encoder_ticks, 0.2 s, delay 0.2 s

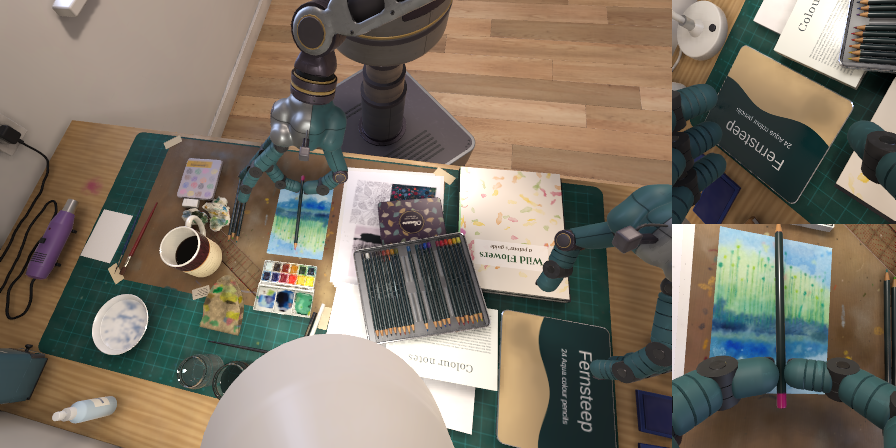R joints -24 99 -61 143 164 54 -20, 343 -498 56, 21 -45 -87, -59 -76 25, 3, tips 0 -19 207, 37 125 232, 0 12 210, -37 137 228. L joints 4 80 36 68 -51 30 21, 864 -255 175, 22 -53 -82, -90 22 -38, 119, tips 0 75 232, 37 -72 235, 0 -72 235, -37 -72 235. Torso joints 224. Camera 725 -558 758, -35 11 -93, 55 83 -11
1770,3174,1355,3675,3913,2661,1823,3,0,-19,207,37,125,232,0,12,210,-37,137,228,2097,2963,2460,2818,1463,2385,2287,119,0,75,232,37,-72,235,0,-72,235,-37,-72,235,224

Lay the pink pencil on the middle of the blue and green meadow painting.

1768,3171,1355,3673,3910,2655,1824,0,0,-14,205,37,125,232,0,4,206,-37,143,223,2097,2963,2460,2818,1463,2385,2287,119,0,75,232,37,-72,235,0,-72,235,-37,-72,235,224
